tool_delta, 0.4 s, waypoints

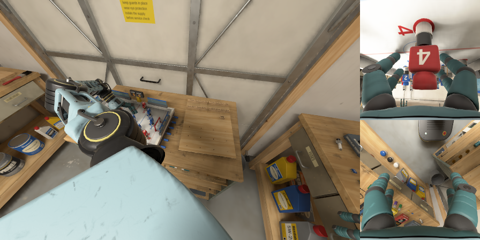R 367 314 -58, 0 100 0, -60 0 80, 112, tips 19 -66 131, 19 66 131, -19 66 131, -19 -66 131. L -306 547 483, 58 77 -27, 42 0 91, 73, tips 18 44 131, 19 -45 131, -19 -43 131, -19 43 131. Base. Head 53 50. Camera 603, 0 77 64, 100 0 0

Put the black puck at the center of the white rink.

R500500500500500500500 L477487442500517500499t500500500i500501500m500499500r500501500 B500500500 E499500
